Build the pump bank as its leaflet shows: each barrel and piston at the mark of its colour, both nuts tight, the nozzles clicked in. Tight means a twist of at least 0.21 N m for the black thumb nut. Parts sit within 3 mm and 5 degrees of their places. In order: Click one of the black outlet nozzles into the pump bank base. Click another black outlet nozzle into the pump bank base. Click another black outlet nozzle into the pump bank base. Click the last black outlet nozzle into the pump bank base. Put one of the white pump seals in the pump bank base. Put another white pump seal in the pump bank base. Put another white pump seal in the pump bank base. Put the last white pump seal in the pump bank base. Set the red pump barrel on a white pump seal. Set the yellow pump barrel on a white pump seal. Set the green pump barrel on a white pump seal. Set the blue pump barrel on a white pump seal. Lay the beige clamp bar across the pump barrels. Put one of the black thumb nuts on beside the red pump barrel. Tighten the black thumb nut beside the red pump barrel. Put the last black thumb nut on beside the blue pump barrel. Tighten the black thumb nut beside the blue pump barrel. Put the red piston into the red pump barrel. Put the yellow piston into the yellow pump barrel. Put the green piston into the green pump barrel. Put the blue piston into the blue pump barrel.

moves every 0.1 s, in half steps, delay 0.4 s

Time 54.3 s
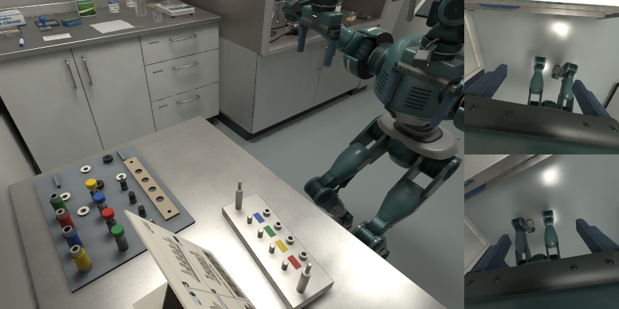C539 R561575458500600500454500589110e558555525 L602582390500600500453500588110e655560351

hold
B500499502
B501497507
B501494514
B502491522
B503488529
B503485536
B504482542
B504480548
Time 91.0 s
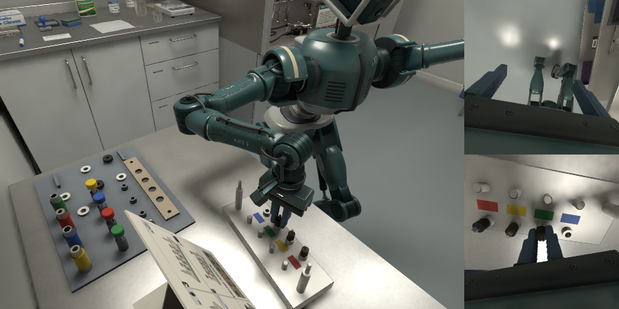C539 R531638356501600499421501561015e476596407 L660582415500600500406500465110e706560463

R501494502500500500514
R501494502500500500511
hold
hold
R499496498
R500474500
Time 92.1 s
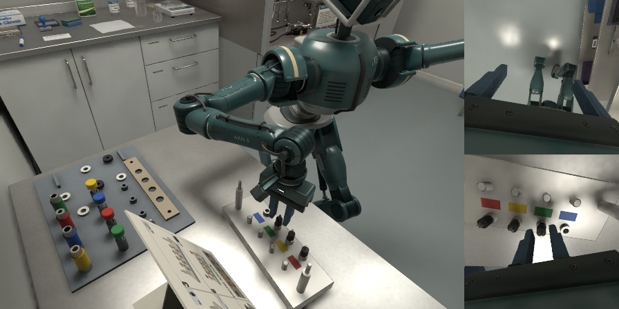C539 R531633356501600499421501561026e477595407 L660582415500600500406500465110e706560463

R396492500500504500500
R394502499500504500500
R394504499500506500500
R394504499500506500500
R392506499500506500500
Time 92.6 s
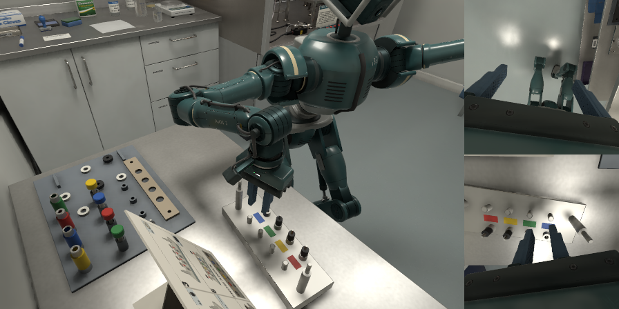C539 R515623356500600499422501563026e473593412 L660582415500600500406500465110e706560463

R391506498501506502500
R394508499501504502500
R395510498498504501500
R398516499498504501500
R407526499501504502500
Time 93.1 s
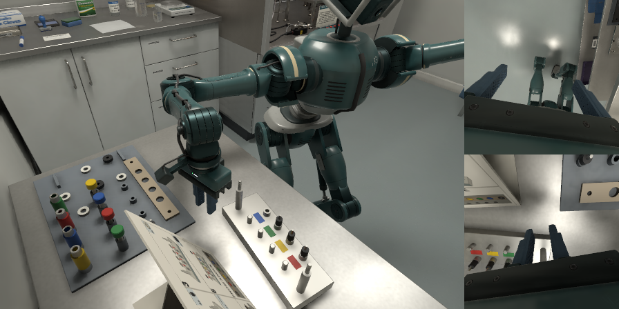C539 R485625355501600499426501567026e465590425 L660582415500600500406500465110e706560463

R436534499
R464536499
R485524500
hold
R502500499
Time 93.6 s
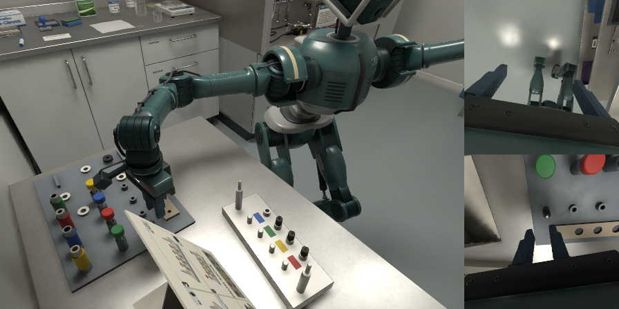C539 R458630355501600500428501570026e464589429 L660582415500600500406500465110e706560463

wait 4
R502500499
hold
hold
hold
R501508502
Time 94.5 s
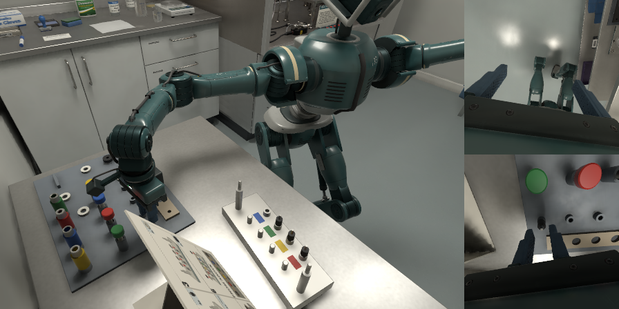C539 R455634355500600500428500570026e463589430 L660582415500600500406500465110e706560463

R501518502
R501534502
R499546503
R498538501
R500522500
hold
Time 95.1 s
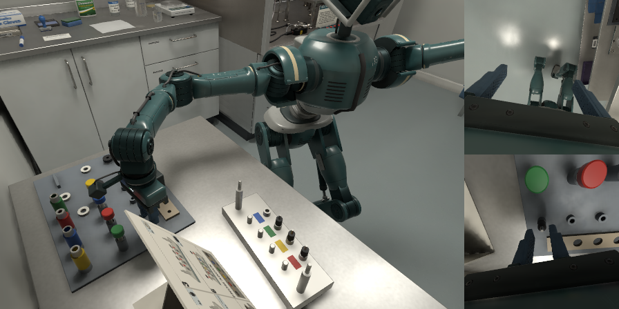C539 R455637355500600500428500569026e463589430 L660582415500600500406500465110e706560463

R500502500
hold
hold
hold
R500500500500500500474
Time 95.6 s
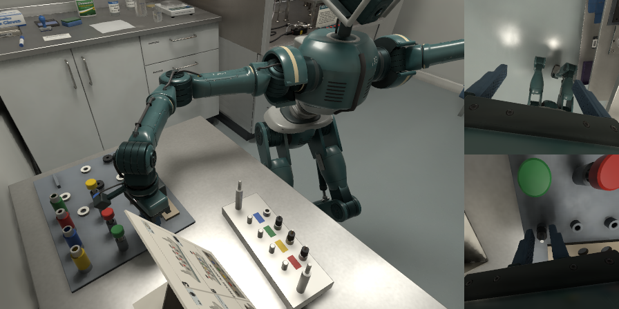C539 R455644355500600500428500570026e463589431 L660582415500600500406500465110e706560463

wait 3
R500496500
R500478500
R504458500
R519440502
R537432505500498500500
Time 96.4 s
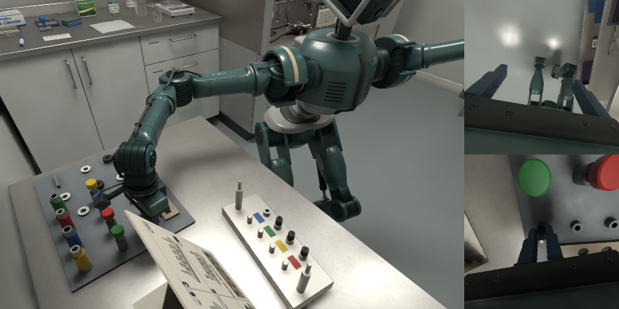C539 R455644355500600500428500570015e463589431 L660582415500600500406500465110e706560463

R561440509
R581454513500496500500
R591464515
R594472514501496497500
R596474513501496497500
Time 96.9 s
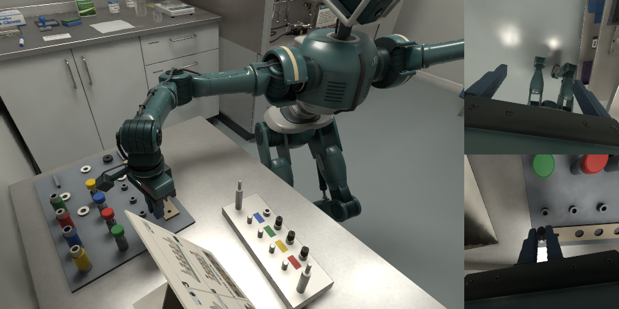C539 R461630356500600499428500569015e463589431 L660582415500600500406500465110e706560463

R597476515502496499500
R597476515502496499500
R597476515501496497500
R597480515499496498500
R596488513500494500500e523500459 Le501500502
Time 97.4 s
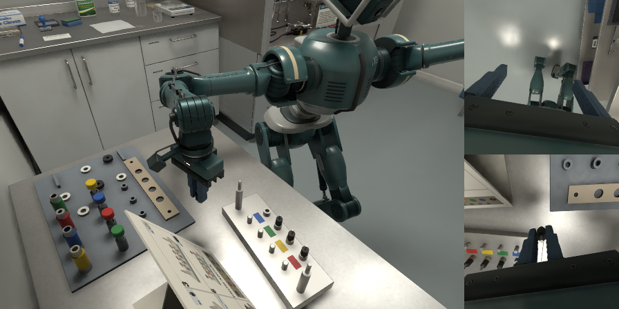C539 R487620360500600499425500566015e464589429 L660582415500600500406500465110e706560463

R590508513
R581528513502496499500
R560554510
R540566506499498498500
R521562503499498498500
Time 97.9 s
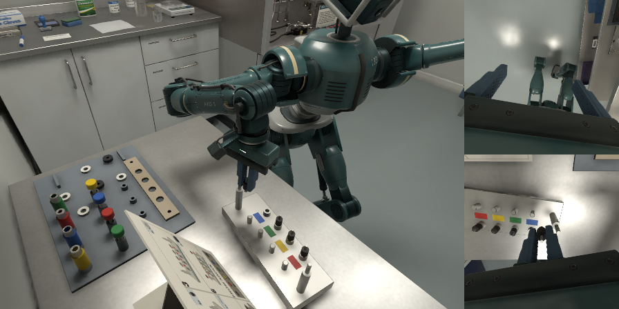C539 R513615364500600499422500563015e468591419 L660582415500600500406500465110e706560463

R508548503
R501526502
hold
R500500500
hold
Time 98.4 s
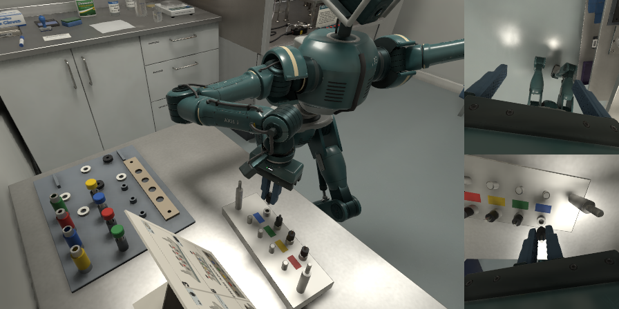C539 R526630366500600500421500561015e471593415 L660582415500600500406500465110e706560463

hold
R499506498
R498514496
R498516496
R499516498
R498520501
R500524500
